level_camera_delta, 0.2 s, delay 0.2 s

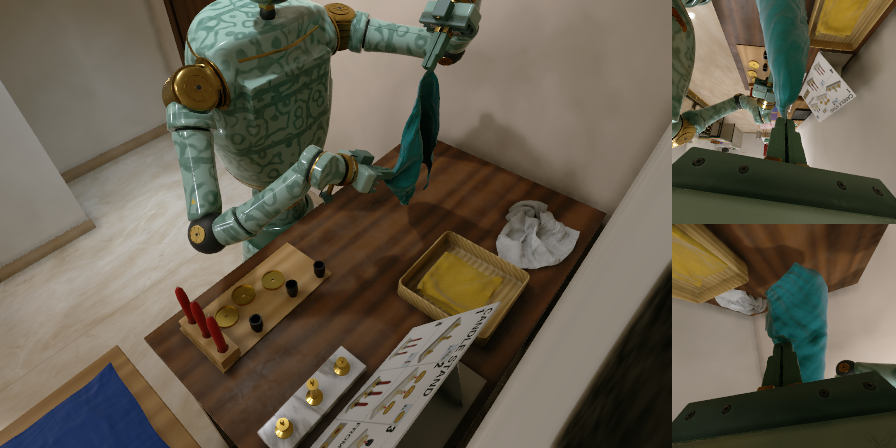R 105 629 770, 75 47 46, -54 3 84, 1. L 187 403 852, -42 71 -57, 70 -15 -70, 1. Base. Camera 897, -2 72 69, 100 2 0

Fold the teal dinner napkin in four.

R510516511508509496499 L500500500500500500499
